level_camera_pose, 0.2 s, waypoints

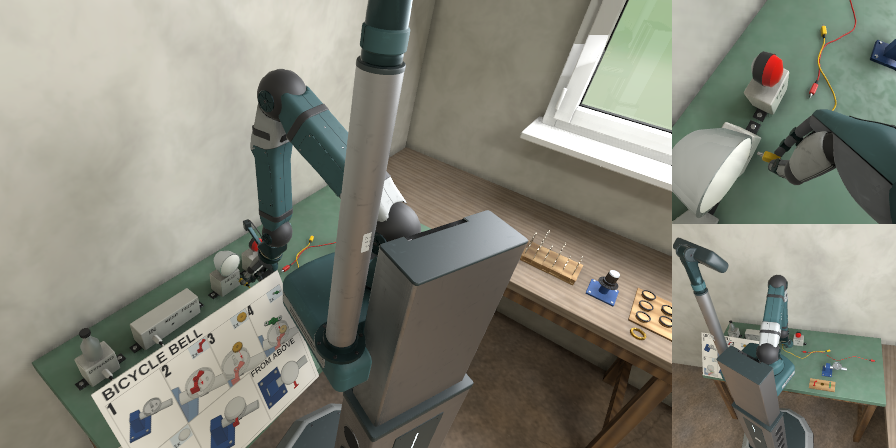R -177 898 863, -66 72 -23, 49 64 59, 0, tips 18 37 124, 19 58 125, 6 45 63. Camera 953, 5 61 79, 100 -9 0
R456724466434572477549564559000t500500500i500500500m500500500

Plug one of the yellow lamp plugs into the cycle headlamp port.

R453728463434571477551566556000t503522491i501478490m500500501
